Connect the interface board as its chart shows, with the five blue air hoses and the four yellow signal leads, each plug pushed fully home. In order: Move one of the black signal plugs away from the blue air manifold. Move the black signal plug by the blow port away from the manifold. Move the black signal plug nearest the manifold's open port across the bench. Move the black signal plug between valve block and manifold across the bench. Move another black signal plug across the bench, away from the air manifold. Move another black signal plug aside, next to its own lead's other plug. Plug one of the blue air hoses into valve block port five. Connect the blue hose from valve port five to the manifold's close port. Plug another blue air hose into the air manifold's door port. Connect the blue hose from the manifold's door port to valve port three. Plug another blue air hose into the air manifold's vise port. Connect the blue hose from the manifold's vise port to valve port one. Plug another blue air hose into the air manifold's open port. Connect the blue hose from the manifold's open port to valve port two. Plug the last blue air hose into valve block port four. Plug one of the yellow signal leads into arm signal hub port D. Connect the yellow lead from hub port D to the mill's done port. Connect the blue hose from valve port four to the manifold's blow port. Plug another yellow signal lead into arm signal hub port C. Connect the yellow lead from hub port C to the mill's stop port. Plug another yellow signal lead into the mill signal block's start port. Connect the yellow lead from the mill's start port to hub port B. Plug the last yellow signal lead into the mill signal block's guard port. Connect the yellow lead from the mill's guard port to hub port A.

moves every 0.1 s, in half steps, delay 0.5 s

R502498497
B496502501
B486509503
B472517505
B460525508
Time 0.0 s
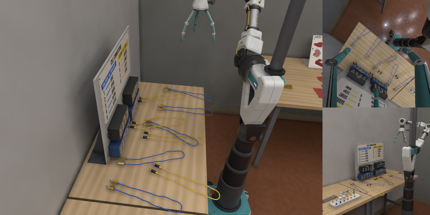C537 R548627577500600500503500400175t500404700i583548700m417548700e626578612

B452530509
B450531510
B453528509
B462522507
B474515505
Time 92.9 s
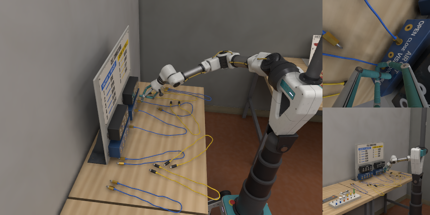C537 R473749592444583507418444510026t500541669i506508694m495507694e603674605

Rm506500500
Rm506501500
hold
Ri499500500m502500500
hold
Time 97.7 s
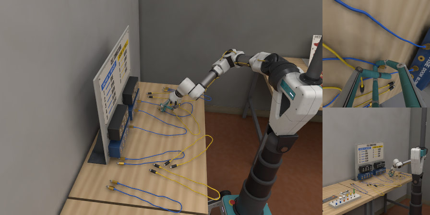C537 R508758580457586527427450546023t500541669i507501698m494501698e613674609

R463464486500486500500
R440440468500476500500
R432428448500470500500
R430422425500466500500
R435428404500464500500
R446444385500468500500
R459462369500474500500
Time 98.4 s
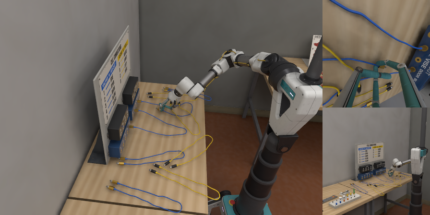C537 R506757579457587526426450544023t500541669i507502698m494502698e612674609

R471476360500478500500e434534447
R477484358500480500500e435534443
R480486357502482501500e436534438
R481490355499482502500e438534432
R480490354499482502500e437532427
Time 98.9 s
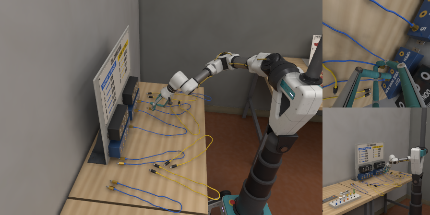C537 R492744564453587515418450527023t500541669i507502698m494502698e602676604

R480494357500482500500
R477504358500484500500
R473520364500486500500
R463532382499490502500
R456540406499492502500
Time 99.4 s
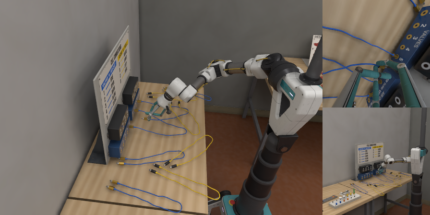C537 R486741533451587508414450514023t500541669i507502698m494502698e589683592

R450538443
R449530472e474502460
R464518492
hold
R496500499
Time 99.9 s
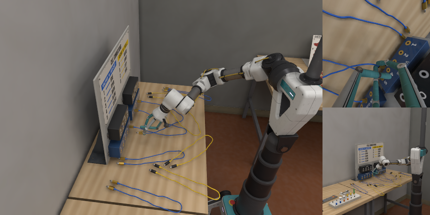C537 R480744506450587503413450505023t500541669i507502698m494502698e576690574

hold
hold
hold
hold
R494494498500504500500
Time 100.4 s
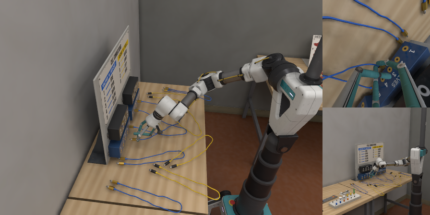C537 R472749501450587502413450504023t500541669i507502698m494502698e572692566

R484492499500508500500
R477492498500510500500
R477492498500510500500
R481494499
R486496500502504501500
R488498499
R490498500
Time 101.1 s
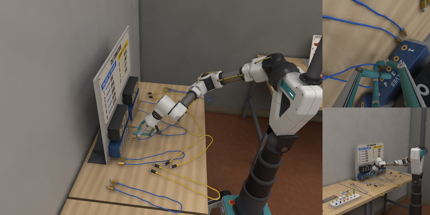C537 R470749501450587503414450506023t500541669i507502698m494502698e571692565

R490498500
R491500499
R490500498
R490500498
R491498499
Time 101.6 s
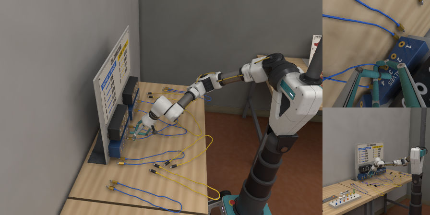C537 R467748502450587505414450509023t500541669i507502698m494502698e569691561

hold
hold
hold
R492496501500500507500
R484496501501500513500
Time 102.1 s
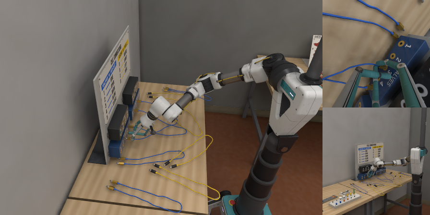C537 R465749502450587505414450509023t500541669i507501698m494501698e568691560

R481496503502500518500
R480496501502500518500
R479494502502500518500
R474494502501500516500
R471492504i491505499m509506499
R468490504501500508500i485512499m514513499
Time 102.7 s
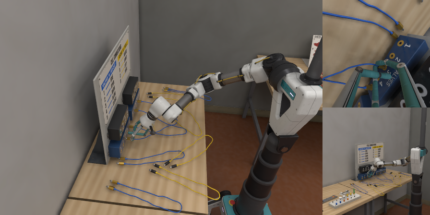C537 R464749502448585505415448509023t500541669i507500698m494500698e568691560

Ri484512499m516513499
Ri482512498m518512498
R492496501i482511498m519511497
R503500500i481511497m521510496
R516502499498502496500
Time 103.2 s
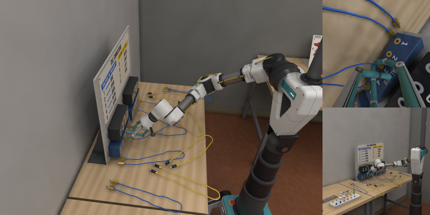C537 R461748502440580506420440509028t500541669i507492696m493492696e570693560

R521502498498500489500
R518500498499500487500e494488505
Ri491503496m510503496
Ri487501493m515501493
Ri484500492m518500492
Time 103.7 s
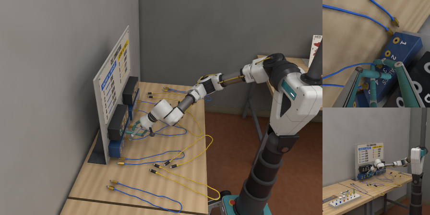C537 R460748502439579506421439508029t500541669i506492697m492492697e570694560

Ri478497490m523498490
Ri473495488m527496488
Ri493504495m507504495
Ri499507496m500507496
Ri505510497m495510497
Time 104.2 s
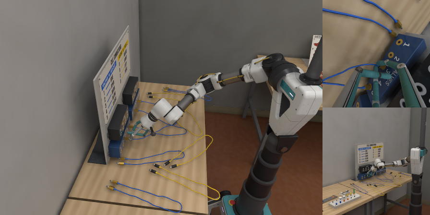C537 R463749502444583506418444509025t500541669i508503699m493503699e569692561

Ri511508500m490508500
Ri518504504m486503504
R501500498i507497504m492497505
Ri497495503m501495503
Ri492495502m506496502
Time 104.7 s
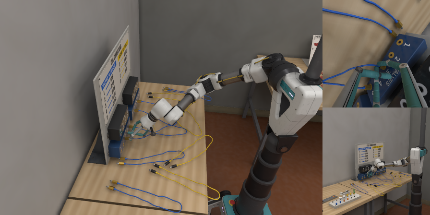C537 R463749502444583506418444509026t500541669i508505697m493505697e569692561

Rm505498500
hold
hold
R516474494i499500500
R529452483
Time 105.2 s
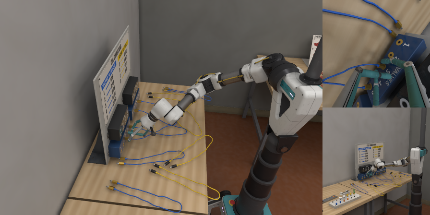C537 R463749502444583506418444509043t500541669i519510698m481510699e569692561

R536430455
R535428422500500497500
R516446389500500493500e454484422
R495472370500502486500e444480391
R470500375
